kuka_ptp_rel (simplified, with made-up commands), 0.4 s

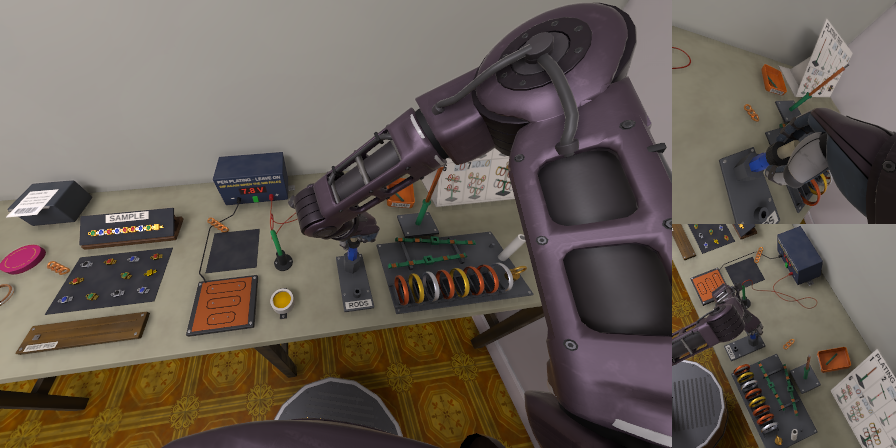R joints 117 -2 -129 112 82 -77 150, 438 9 126, -1 0 -100, 75 -66 0, 32, tips 14 17 104, 20 61 105, 5 62 106, -8 33 53, -18 33 47. Torso joints 666. Base. Head 7 51. Camera 127 8 562, 63 8 -78, 13 -99 0

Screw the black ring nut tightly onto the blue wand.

PTP_REL {A1 -2.47, A2 17.25, A3 -0.56, A4 11.35, A5 -30.14, A6 17.03, A7 -34.20}
GRIP(33.0)
SET_ring({ring_x 0.0, ring_y -0.1, ring_z 0.9})
SET_little({little_x 0.2, little_y 0.0, little_z 1.2})
SET_torso({t1 1.2})
